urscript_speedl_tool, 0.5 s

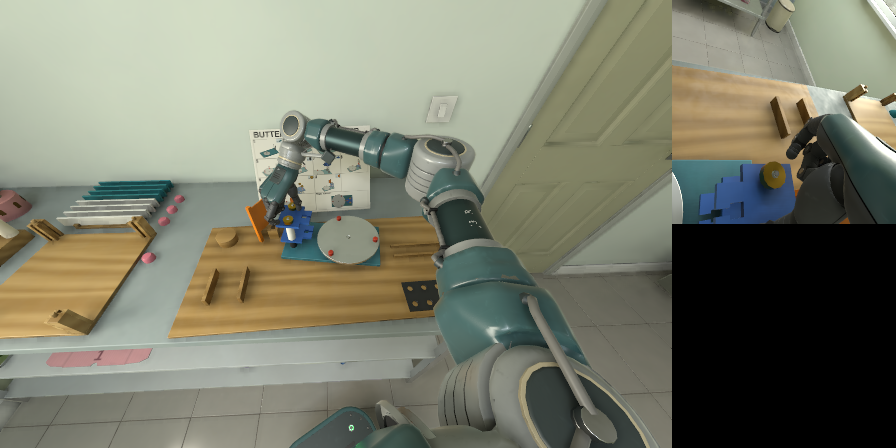R -135 424 433, 1 100 0, -60 1 -80, 48, tips 14 -2 124, 16 78 113, 7 44 72, -10 40 64, -21 39 58. Base. Head -29 46. Camera 560, 0 72 69, 100 0 0

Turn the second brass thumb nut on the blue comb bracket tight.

speedl(in_tool([0.008, 0.007, 0.026, 0.00, 0.00, 0.00]), a=5)
rq_move(205)
set_thumb([0.004, 0.016, -0.012])
set_index([0.004, -0.016, -0.014])
set_middle([0.000, 0.000, -0.009])
set_ring([0.000, 0.000, -0.008])
set_little([0.001, 0.000, -0.005])
set_base([0.000, 0.000, 0.002])
set_head([0.00, 0.00])
